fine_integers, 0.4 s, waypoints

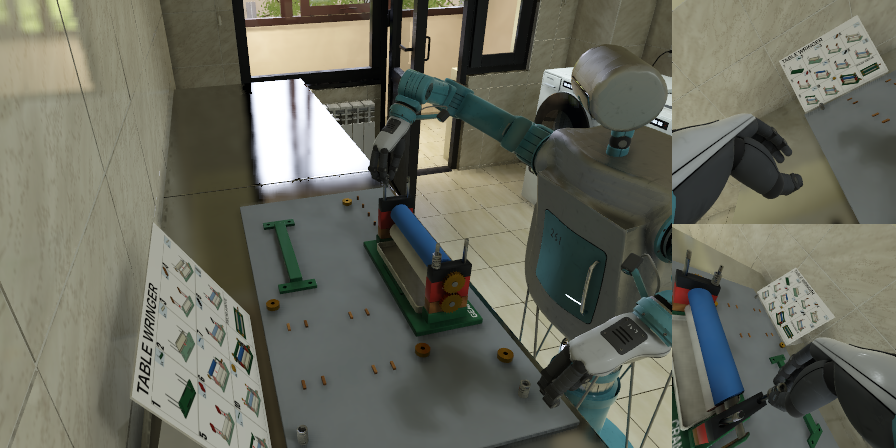R 476 -271 217, 4 0 -100, 86 51 4, 9, tips 16 34 124, 21 58 125, 4 58 125. L 451 370 184, 18 -21 -96, -97 -21 -13, 29, tips 15 -25 125, 21 -69 125, 4 -69 125. Base. Camera 851 747 713, -20 -84 -50, -97 25 -2
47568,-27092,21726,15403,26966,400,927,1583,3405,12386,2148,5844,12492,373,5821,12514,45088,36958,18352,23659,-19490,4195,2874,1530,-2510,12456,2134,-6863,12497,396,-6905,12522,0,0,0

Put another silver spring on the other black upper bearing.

47575,-27088,20683,15401,26973,410,0,1534,4219,12121,2092,5304,12318,434,5482,12419,45080,36963,18361,23660,-19490,4195,2888,1548,-2519,12458,2131,-6870,12495,399,-6913,12519,0,0,0
